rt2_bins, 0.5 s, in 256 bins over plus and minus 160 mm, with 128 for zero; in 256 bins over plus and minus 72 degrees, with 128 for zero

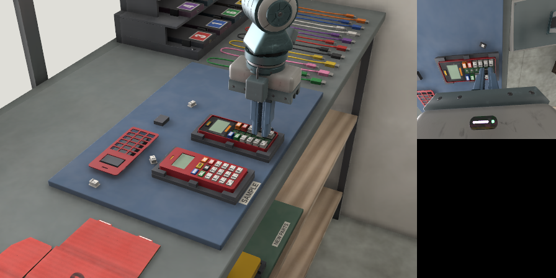R 506 73 53, -1 0 -100, -100 8 1, 7. Camera 301 816 556, 31 -76 -57, -92 -38 0

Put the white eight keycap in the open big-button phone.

0 128 128 121 128 128 128 245
